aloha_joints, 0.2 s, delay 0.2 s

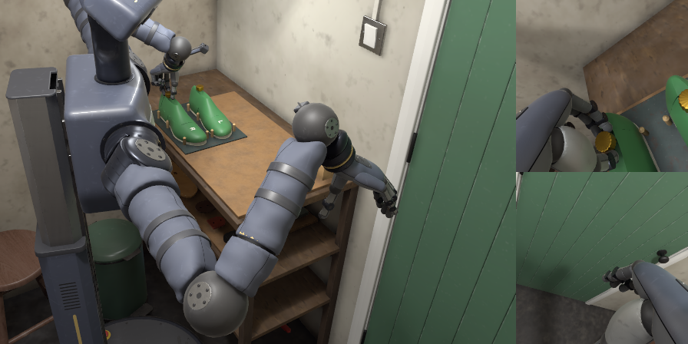R joints 57 76 -19 119 -101 98 -147, 448 -377 321, 0 0 -100, 100 0 0, 96, tips 15 -12 123, 21 106 124, 4 106 125, -13 107 122, -28 104 102. L joints 43 117 -68 129 65 -87 137, 228 572 113, 0 0 -100, 39 -92 1, 23, tips 16 -27 125, 24 -64 126, 6 -66 126, -10 -40 66, -21 -39 59. Torso joints 713. Base. Camera 42 -1061 925, 25 78 -57, 96 -27 5
[0.755, 2.034, -1.184, 2.259, 1.126, -1.524, 2.393, 0.24, 0.016, -0.027, 0.125, 0.024, -0.064, 0.126, 0.006, -0.066, 0.126, -0.010, -0.040, 0.066, -0.021, -0.039, 0.059, 1.003, 1.325, -0.335, 2.079, -1.758, 1.710, -2.562, 1.00, 0.015, -0.012, 0.123, 0.021, 0.106, 0.124, 0.004, 0.106, 0.125, -0.013, 0.107, 0.122, -0.028, 0.104, 0.102, 0.713, 0.000, 0.000, 0.000]

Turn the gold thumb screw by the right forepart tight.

[0.755, 2.035, -1.186, 2.261, 1.124, -1.524, 2.395, 0.06, 0.016, -0.038, 0.122, 0.023, -0.058, 0.124, 0.006, -0.060, 0.124, -0.010, -0.040, 0.066, -0.021, -0.039, 0.058, 1.002, 1.326, -0.335, 2.079, -1.758, 1.709, -2.562, 1.00, 0.015, -0.012, 0.123, 0.021, 0.106, 0.124, 0.004, 0.106, 0.125, -0.013, 0.107, 0.122, -0.028, 0.104, 0.102, 0.713, 0.000, 0.000, 0.000]
